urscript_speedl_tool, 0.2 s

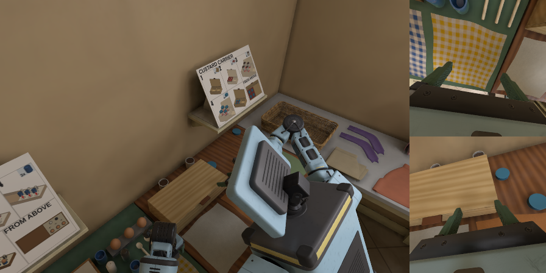R 102 1013 854, -56 68 48, 65 0 76, 74. L -130 992 435, 0 100 0, 67 0 75, 110. Base. Camera 1141, 0 65 76, 100 0 0

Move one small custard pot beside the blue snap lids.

speedl(in_tool([0.031, 0.178, 0.063, 0.02, -0.38, -0.05]), a=5) # right
rq_move(86) # right
speedl(in_tool([0.000, 0.000, 0.000, 0.00, 0.00, 0.00]), a=5) # left
rq_move(0) # left
set_base([0.000, 0.000, 0.00])
